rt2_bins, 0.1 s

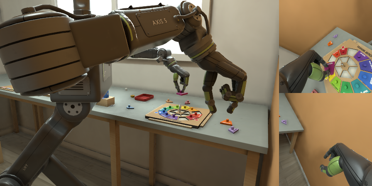R 426 -309 222, 1 0 -100, 100 0 1, 13, tips 15 27 124, 15 67 125, 7 44 74, -10 40 66, -22 39 60. L 444 316 126, 4 -4 -100, -86 51 -5, 1, tips 15 -34 124, 16 -56 126, 6 -45 63, -10 -42 56, -22 -42 51. Base. Camera 239 -786 372, -2 97 -23, 100 2 0

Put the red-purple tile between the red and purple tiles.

0 128 128 128 128 128 128 221 128 128 128 128 128 128 128 128 128 128 128 128 128 128 128 127 108 128 128 129 100 255 128 128 128 128 128 128 128 128 128 128 128 128 128 128 128 128 128 128
